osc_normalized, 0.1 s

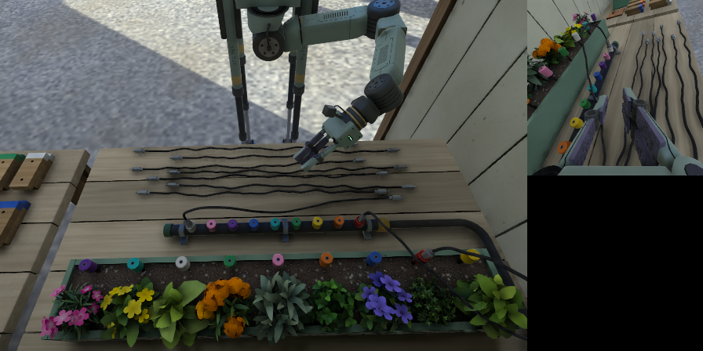R 700 87 144, 37 -73 -57, -93 -24 -29, 24. Base. Camera 1123 -18 716, -56 -1 -83, 1 100 -2

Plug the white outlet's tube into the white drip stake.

[0.015, 0.183, 0.016, 0.123, 0.014, -0.031, 0.60, 0.000, 0.000, 0.000]
